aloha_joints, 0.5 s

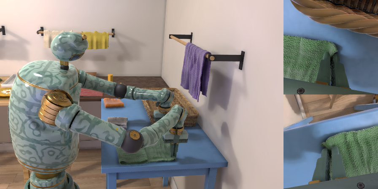R joints 78 16 -60 66 103 -124 -5, 612 -132 24, -2 1 -100, -100 1 2, 6. L joints 80 13 -62 62 102 -122 -6, 617 113 23, -1 0 -100, 100 0 -1, 4. Torso joints 236. Base. Camera 263 -1225 715, 16 93 -33, 99 -15 4
[1.391, 0.227, -1.088, 1.090, 1.789, -2.123, -0.111, 0.04, 1.361, 0.283, -1.048, 1.158, 1.806, -2.164, -0.087, 0.05, 0.236, 0.000, 0.000, 0.000]

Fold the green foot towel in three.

[1.366, 0.377, -1.128, 1.473, 1.839, -2.160, 0.127, 0.00, 1.340, 0.429, -1.088, 1.521, 1.855, -2.193, 0.134, 0.06, 0.236, 0.000, 0.000, 0.000]
